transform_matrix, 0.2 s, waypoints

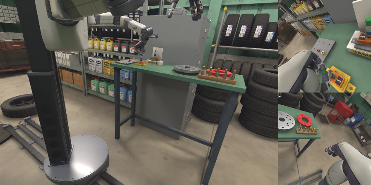R 556 -286 1214, 0 0 -100, 100 0 0, 96, tips 15 -12 123, 21 106 124, 4 106 125, -13 107 122, -28 104 102. L 536 326 962, 0 0 -100, 24 -97 0, 2, tips 18 -34 106, 19 -58 108, 7 -44 67, -9 -40 59, -21 -40 54. Base. Camera 230 -903 1129, 22 90 -38, 97 -22 5
right matrix: 0.001 1.000 0.000 0.556 1.000 -0.001 0.000 -0.286 0.000 0.000 -1.000 1.214; gripper: 0.096; thumb: 0.015 -0.012 0.123; index: 0.021 0.106 0.124; middle: 0.004 0.106 0.125; ring: -0.013 0.107 0.122; little: -0.028 0.104 0.102
left matrix: 0.970 0.243 0.001 0.536 0.243 -0.970 0.000 0.326 0.001 0.000 -1.000 0.962; gripper: 0.002; thumb: 0.018 -0.034 0.106; index: 0.019 -0.058 0.108; middle: 0.007 -0.044 0.067; ring: -0.009 -0.040 0.059; little: -0.021 -0.040 0.054
base: 0.000 0.000 0.000

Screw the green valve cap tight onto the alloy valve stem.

right matrix: 0.000 1.000 0.000 0.556 1.000 0.000 0.000 -0.285 0.000 0.000 -1.000 1.214
left matrix: 0.998 -0.064 0.000 0.537 -0.064 -0.998 -0.001 0.327 0.001 0.001 -1.000 0.961; gripper: 0.000; thumb: 0.019 -0.038 0.104; index: 0.020 -0.053 0.105; middle: 0.007 -0.044 0.065; ring: -0.010 -0.041 0.057; little: -0.021 -0.040 0.052
